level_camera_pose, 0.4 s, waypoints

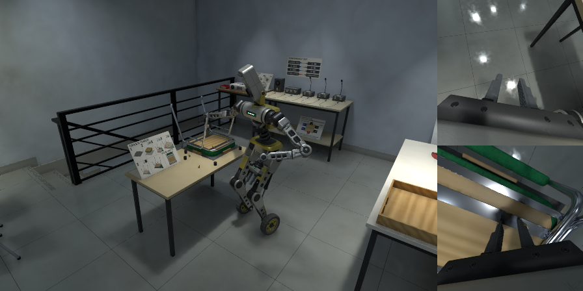R -115 1008 2612, 1 100 0, 5 0 100, 30. L 225 1000 1642, -47 85 -23, -44 0 90, 34. Base. Camera 1720, 0 40 92, 100 0 0
R471752903501600500505500600030 L556750660453585477456500590034 B500500500

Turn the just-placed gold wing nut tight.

R474752908500600500496500600030
